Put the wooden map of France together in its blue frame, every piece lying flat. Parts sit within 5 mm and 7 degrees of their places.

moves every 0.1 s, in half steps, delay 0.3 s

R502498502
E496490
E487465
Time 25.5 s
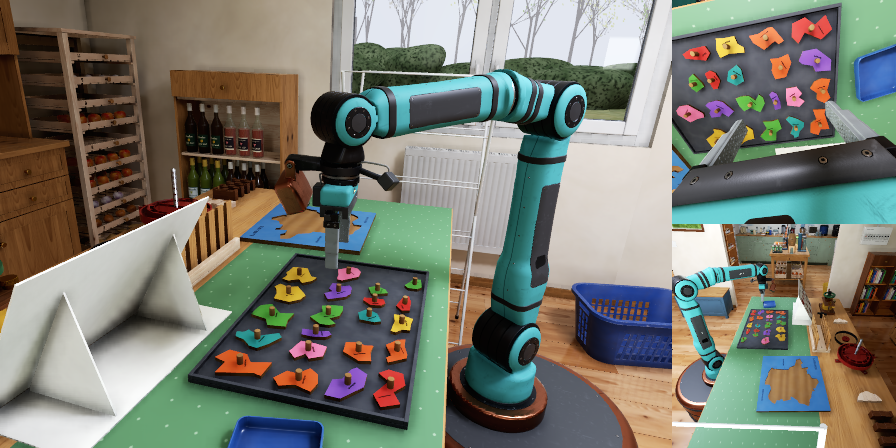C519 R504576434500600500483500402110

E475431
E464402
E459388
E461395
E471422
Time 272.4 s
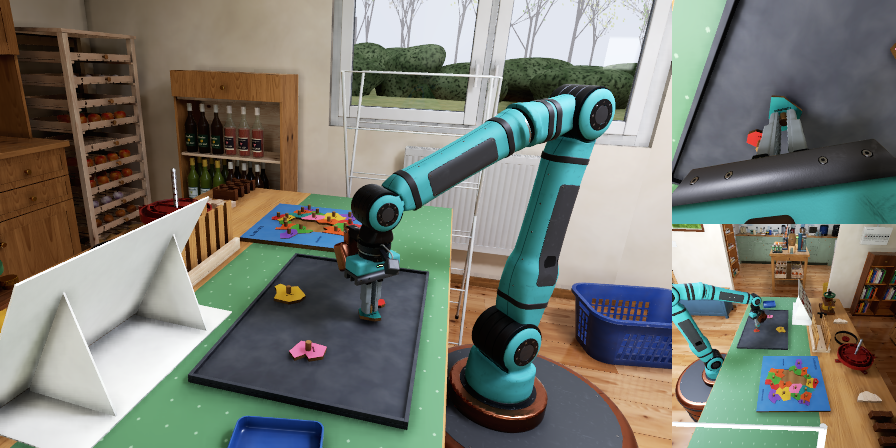C519 R522621464500600500416500445010

R482468595500484500500
R478478615500482500500
R476486626502482501500
R477492633503480500500
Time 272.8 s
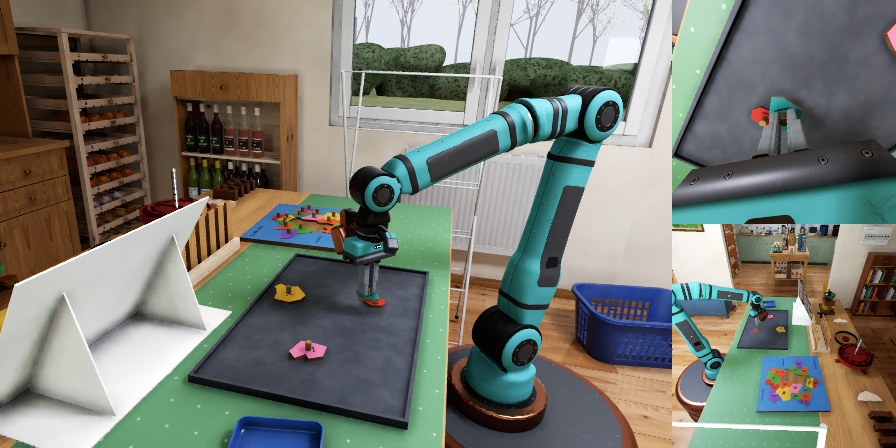C519 R521614473500600500420500440010

R476496635503480500500
R473498636503480500500
R475498635501482501500
R475498635501482501500
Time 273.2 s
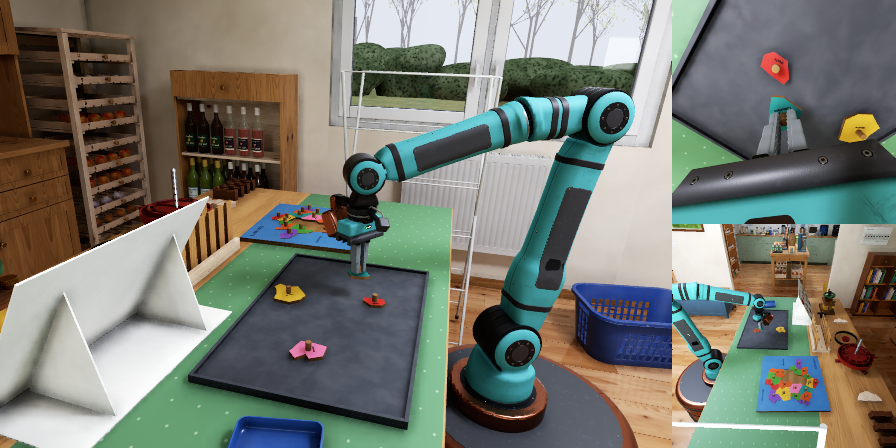C519 R516611494500600499427500431010

R475500636501480501500
R475500636503480500500
R473500635503480500500
R475498635503480500500
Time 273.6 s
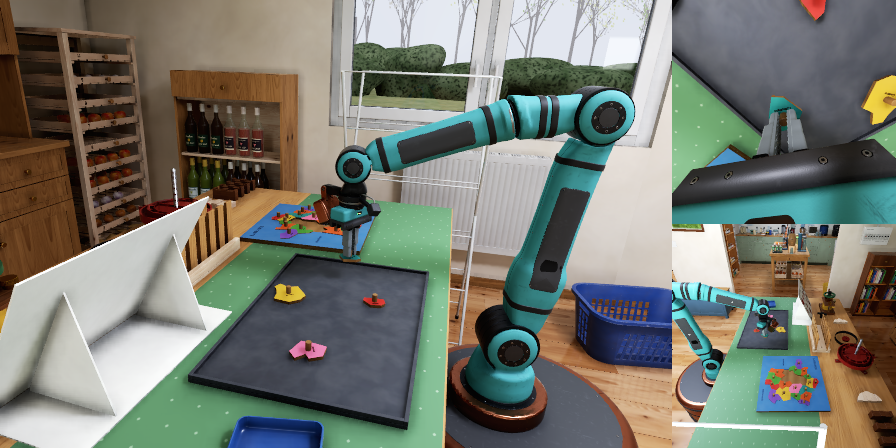C519 R512611517500600499436499424010

R475498634503480500500
R475498635503480501500
R474500635503480501500
R475500635503482501500
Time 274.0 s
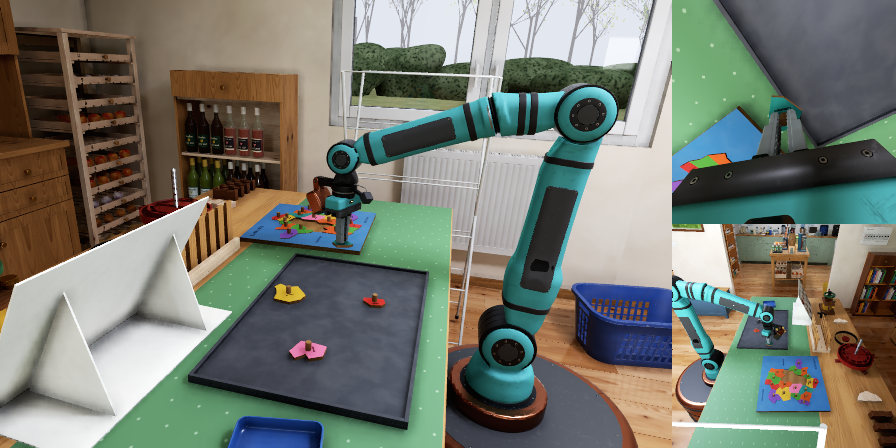C519 R507611541500600499445499416010

R476500634503482501500
R475498634502480499500
R474498635502480499500
R472500635502480499500
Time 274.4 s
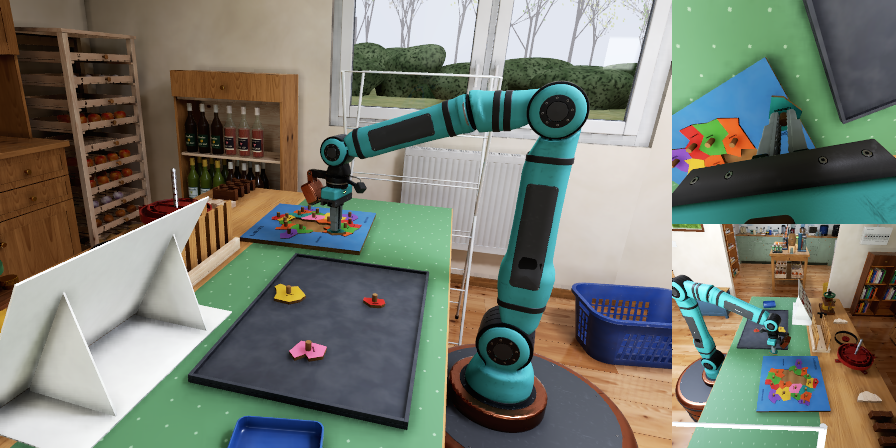C519 R502612564500600499455499411010

R475500631503482501500
R476502620503480501500
R481504604500482500500
R485510580500484500500
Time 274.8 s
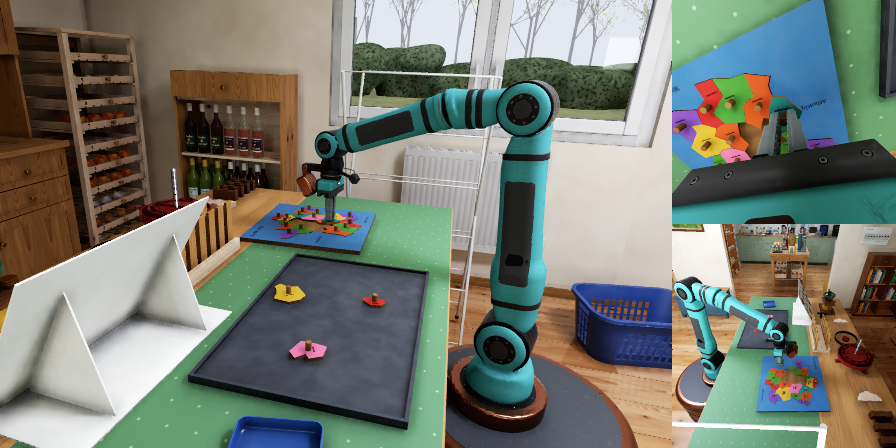C519 R498612587500600500466500406010

R489512557500488500500
R494514534502490500500
R498514519
R500514508
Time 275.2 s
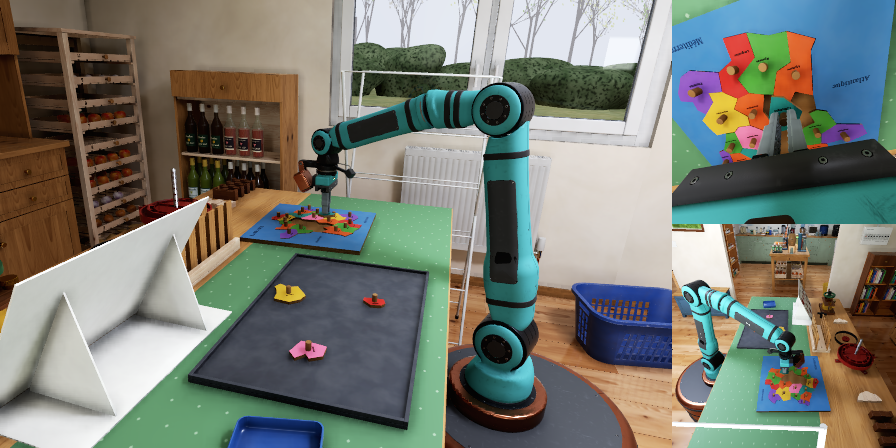C519 R494613605500600499476499403010

R500512502
R500506498
hold
hold
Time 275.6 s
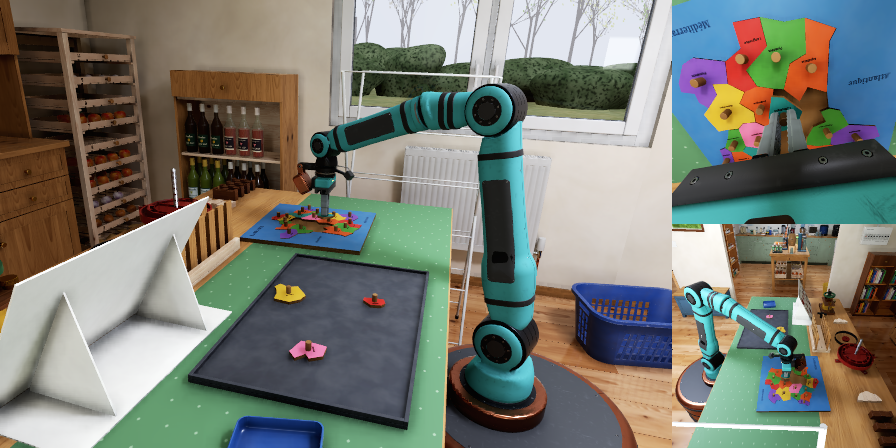C519 R494616609500600500480500402010

hold
hold
hold
hold
R501496496
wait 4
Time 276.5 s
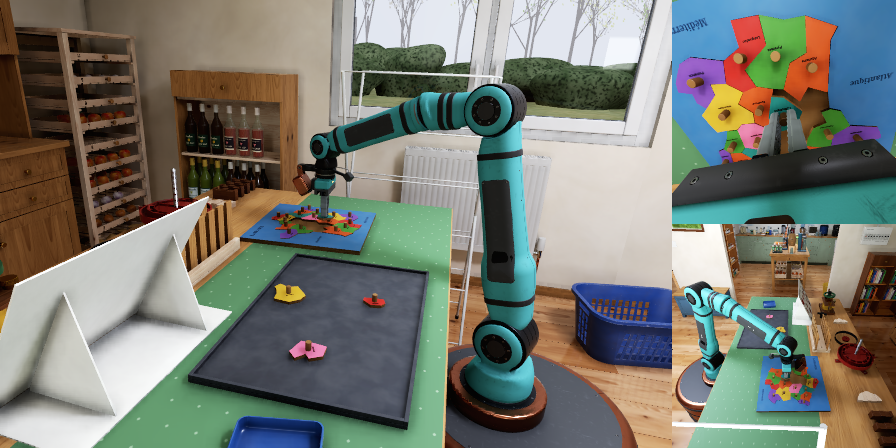C519 R494617609500600500480500402010

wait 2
R502508498
R502516498
R502524498
R502522498
R502518498
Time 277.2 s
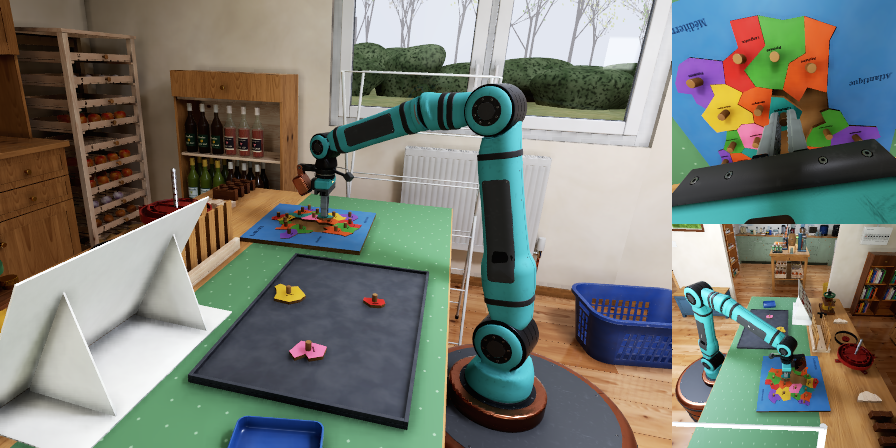C519 R494617609500600500480500402010

R502512498
R502510498
R502508498
R502508500
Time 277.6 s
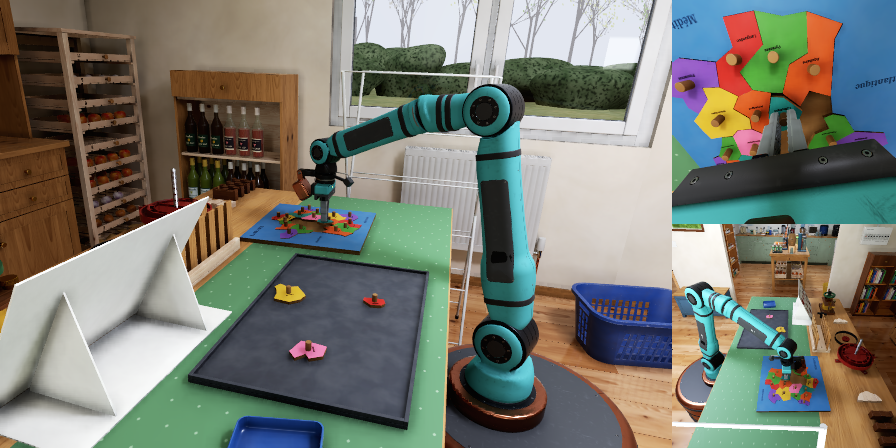C519 R494621608500600500480500402010

R504506499
R506504499
hold
hold
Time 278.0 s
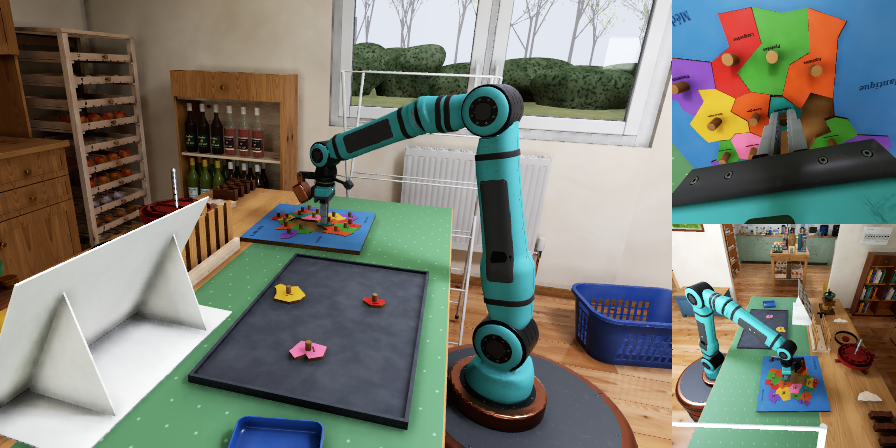C519 R494623608500600500480500402010

R502498500
hold
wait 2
R502498498500500500514
hold
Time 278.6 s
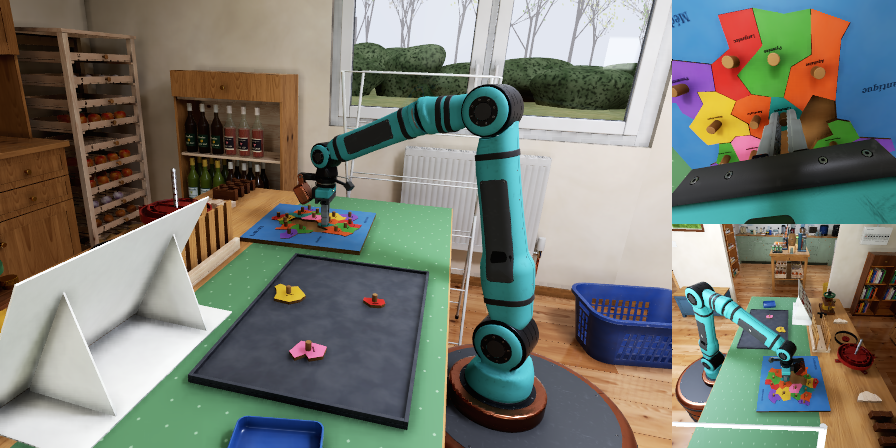C519 R494624609500600500480500402010

hold
hold
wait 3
R502492498
R502484498
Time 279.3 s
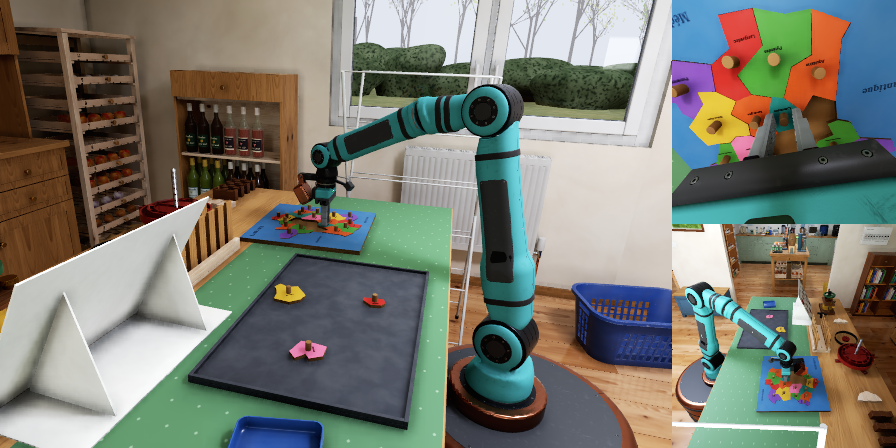C519 R494624609500600500480500402024

R501468496
R500456490
R501450473500498500500
R501450455500494500500
R501458426500492500500
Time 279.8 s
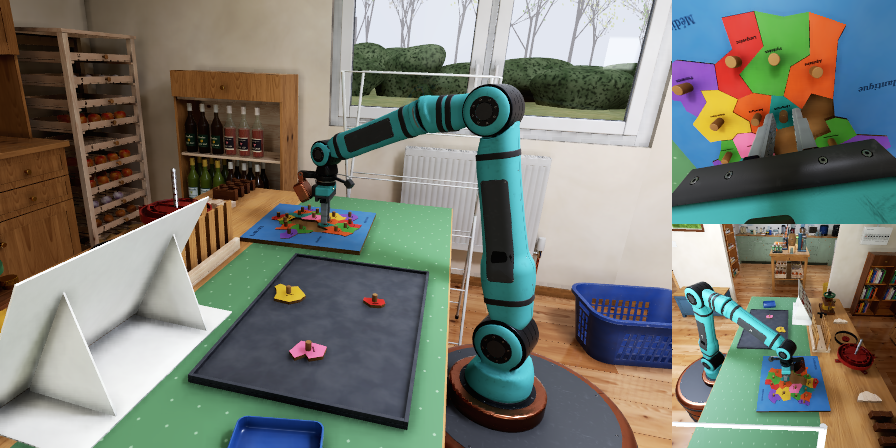C519 R494621608500600500480500402024

R499466402500492500500
R499476382500492500500
R499484374500490500500
R500490370500490500500
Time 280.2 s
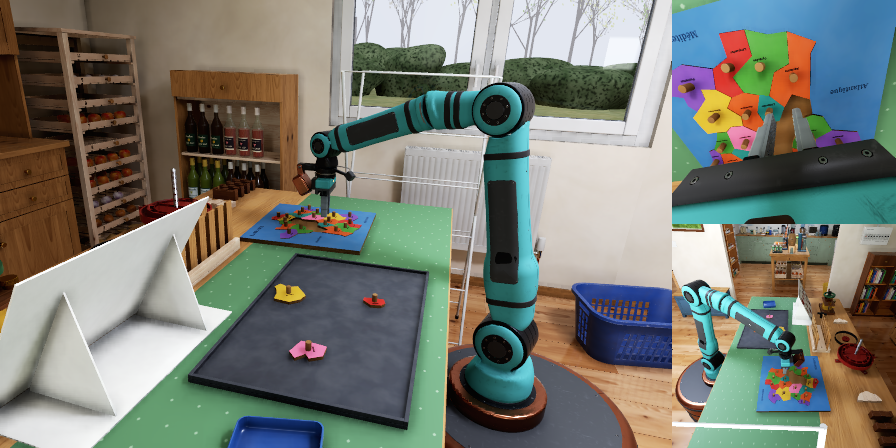C519 R494614600500600500483500401024

R500494369500490500500
R500496367498492500500
R500498367498492500500
R499498367498490500500
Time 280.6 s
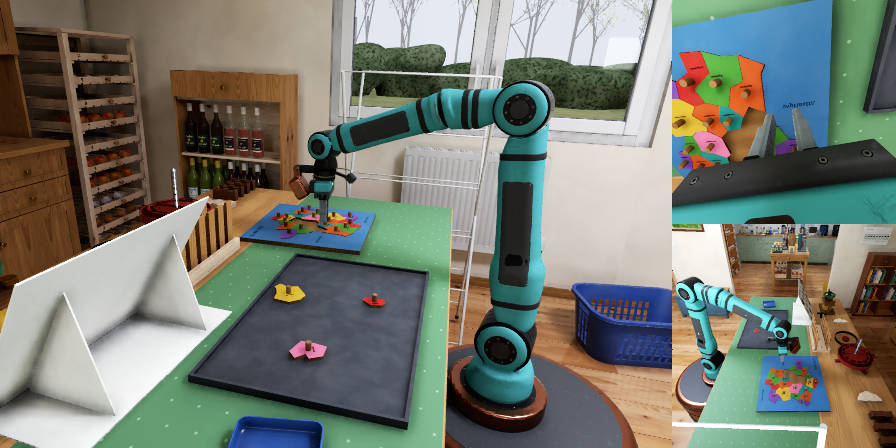C519 R494611578500600501488501401024

R499498368498490500500
R499498368498490502500
R499498368498492502500
R499498368500490502500
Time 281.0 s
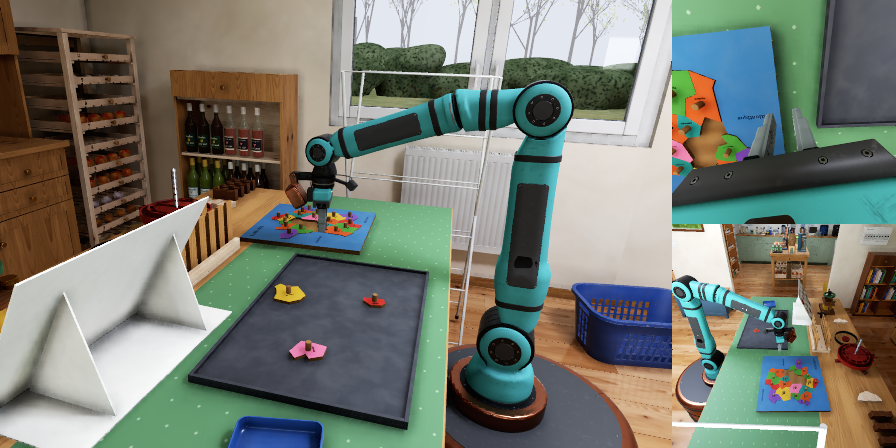C519 R493611555501600501494501400024

R501498368498490500500
R501498368498490500500
R499498368498492500500
R499500368498492500500
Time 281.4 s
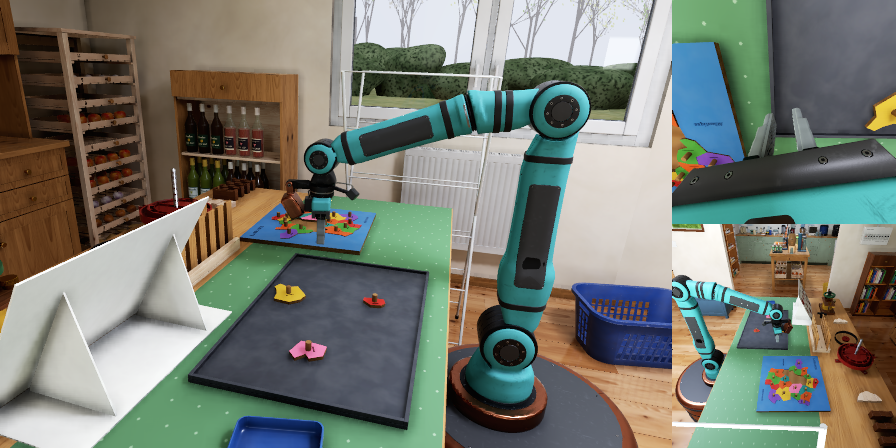C519 R493611532500600501500501400024

R499500368498490500500
R498498368498490500500
R498498368498490500500
R498498369498490500500
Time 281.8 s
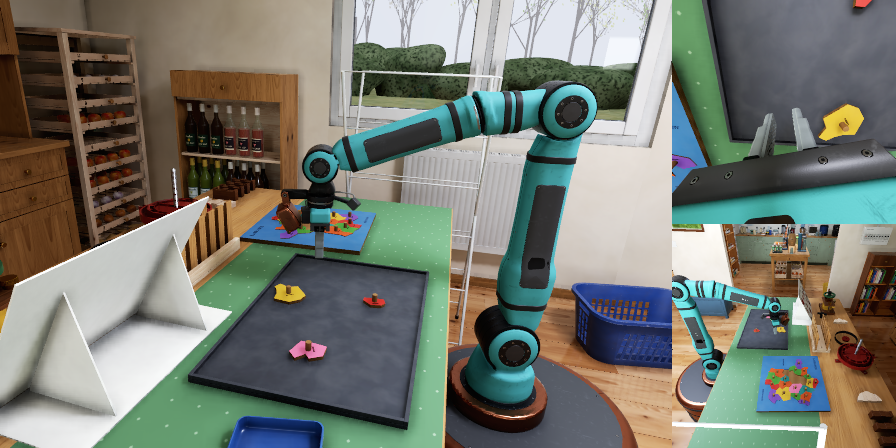C519 R493611509500600501505501400024

R498498369498490500500
R498498369498490500500
R498498369498492500500
R500498369498492500500
